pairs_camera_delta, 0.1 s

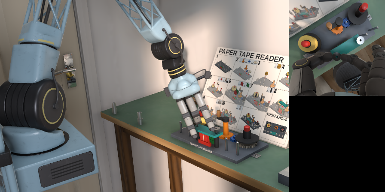R 182 85 1385, 39 89 25, 4 25 -97, 21, tips 0 -23 158, 30 110 168, 0 21 159, -30 110 168. Base. Camera 621, -9 -94 -32

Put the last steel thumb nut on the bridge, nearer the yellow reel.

position x=+0 y=+2 z=+1 rotation rx=+0.0 ry=+0.0 rz=+0.0 grip=-15 thumb thumb_x=+0 thumb_y=+2 thumb_z=-1 index index_x=+0 index_y=+0 index_z=+0 middle middle_x=+0 middle_y=-3 middle_z=-2 ring ring_x=+0 ring_y=+0 ring_z=+0 | base forward=+0 left=+0 turn_left=+0.0
